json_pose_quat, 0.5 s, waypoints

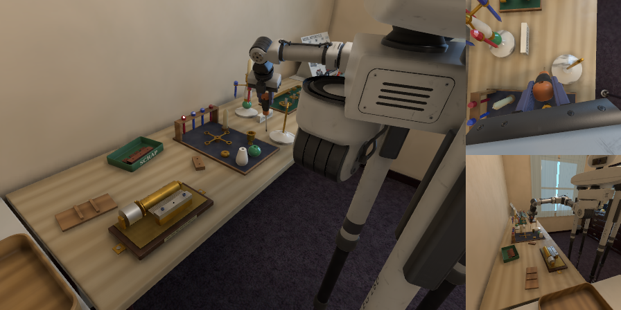R 466 -544 965, -5 -45 -89, -99 11 1, 32. Base. Camera 277 458 1348, 25 -81 -54, -95 -32 5
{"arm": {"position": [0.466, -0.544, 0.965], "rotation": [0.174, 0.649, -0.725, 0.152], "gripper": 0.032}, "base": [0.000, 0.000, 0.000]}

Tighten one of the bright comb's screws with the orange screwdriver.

{"arm": {"position": [0.467, -0.543, 0.963], "rotation": [0.120, 0.660, -0.734, 0.107], "gripper": 0.000}}
